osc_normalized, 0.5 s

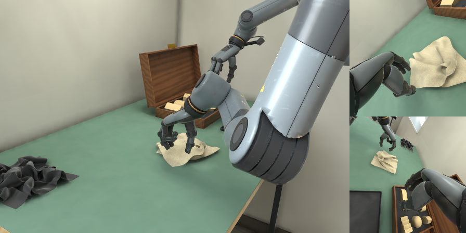R 472 -335 965, 0 -1 -100, 54 84 -1, 40, tips 17 19 124, 26 75 125, 6 75 125, -13 40 67. L 441 43 838, -3 -1 -100, -100 1 3, 47, tips 16 -15 123, 26 -78 125, 6 -78 125, -13 -41 66. Base. Camera 42 745 1224, 48 -81 -34, -85 -52 4

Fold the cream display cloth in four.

[0.000, 0.000, 0.000, 0.000, 0.000, 0.000, 0.17, 0.000, 0.000, 0.000, 0.000, 0.000, 0.000, 0.000, 0.000, 0.000, 0.000, 0.000, 0.000, -0.017, -0.022, -0.036, 0.000, 0.000, 0.061, -0.02, 0.000, 0.000, 0.000, 0.000, -0.014, 0.000, 0.000, -0.006, 0.000, 0.000, 0.000, 0.000, 0.000, 0.000, 0.000]
